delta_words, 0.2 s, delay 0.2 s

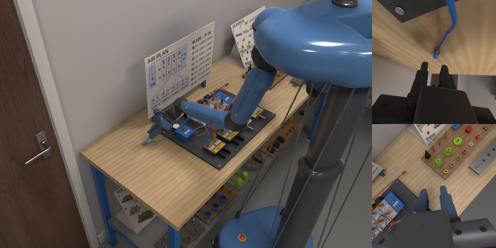R 501 914 1674, -9 82 56, 98 -2 19, 24. L -154 1220 1300, -67 72 -17, 24 0 -97, 24. Base. Camera 1279, 1 66 75, 100 -2 0

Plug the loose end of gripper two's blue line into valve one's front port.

R left 1 L left 28 down 28 near 10 cw 1 B500500500
